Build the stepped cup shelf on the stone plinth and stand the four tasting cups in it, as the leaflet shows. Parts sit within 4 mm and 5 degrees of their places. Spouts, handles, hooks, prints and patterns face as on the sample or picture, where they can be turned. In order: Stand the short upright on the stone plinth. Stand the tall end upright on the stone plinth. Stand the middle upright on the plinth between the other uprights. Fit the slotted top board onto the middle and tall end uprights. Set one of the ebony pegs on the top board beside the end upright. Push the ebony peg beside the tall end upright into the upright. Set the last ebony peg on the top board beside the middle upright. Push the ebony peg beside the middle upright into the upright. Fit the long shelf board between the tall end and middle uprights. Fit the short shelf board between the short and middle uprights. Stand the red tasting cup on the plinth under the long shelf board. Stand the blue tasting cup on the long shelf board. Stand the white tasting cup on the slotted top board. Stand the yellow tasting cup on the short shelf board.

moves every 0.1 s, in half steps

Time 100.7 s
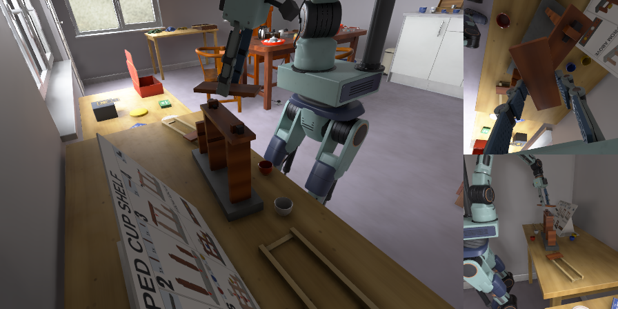C533 R499540385471595511464500407051e564435443

R526532452498504499500
R508550480
R497548497e504514469
R497536501e505510478
R499518502500500500500
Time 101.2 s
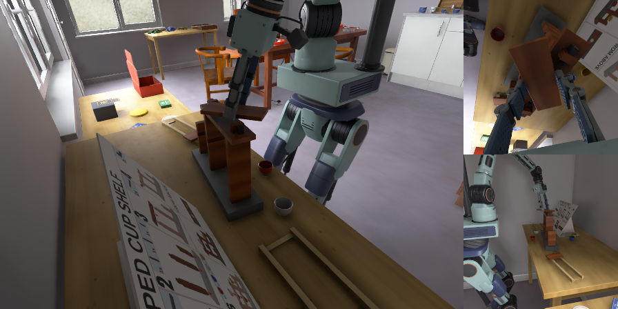C533 R501551380471595512463500407051e566439433

hold
hold
hold
R500506500
R500512500499500497500
R500512500
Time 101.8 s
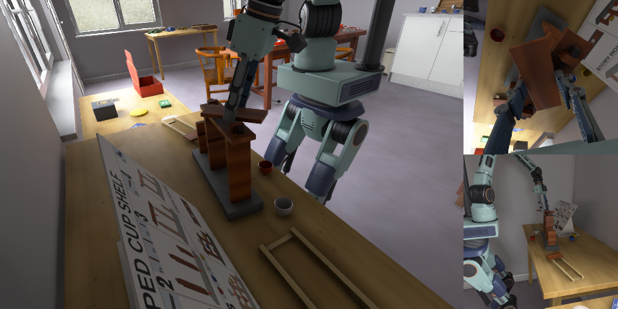C533 R501552380472595511463500407051e565439432

R499510502
R500508500
R500506500
hold
hold
